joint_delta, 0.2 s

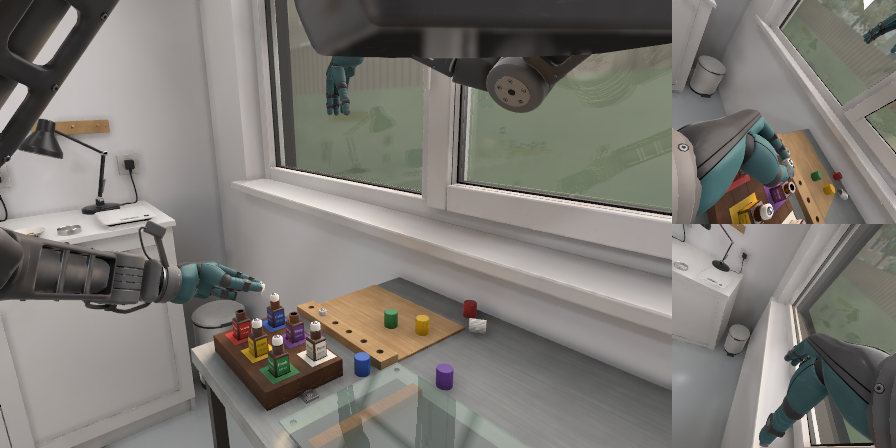R joints 58 8 -43 79 20 -90 39, 671 -45 420, 0 0 -100, 100 1 0, 96, tips 15 -12 123, 21 106 124, 4 106 125, -13 107 122. L joints -11 42 -21 89 122 -42 -13, 388 196 133, -18 -94 -30, -96 11 24, 3, tips 15 -34 124, 16 -59 125, 7 -45 62, -10 -43 55. Torso joints 491. Camera -325 234 432, 93 -25 -27, -26 -96 -3

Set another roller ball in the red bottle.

R500500500499499501500500 L544402562325598319336497t501489497i501511497m500500500r500501501 T501
